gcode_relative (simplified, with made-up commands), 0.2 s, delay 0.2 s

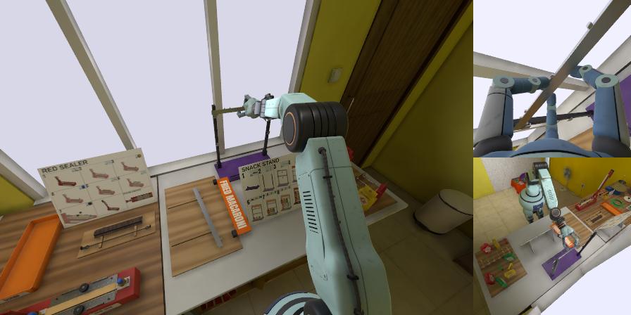R 833 -161 1177, 92 2 -38, -38 -1 -92, 42, tips 0 -13 134, 33 20 146, -31 17 147. Base. Camera 48 180 1578, 70 -26 -66, -35 -94 0

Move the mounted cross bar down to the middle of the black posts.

G91 G1 X0.0 Y0.0 Z0.0 A0.0 B0.0 C0.0 S27.7
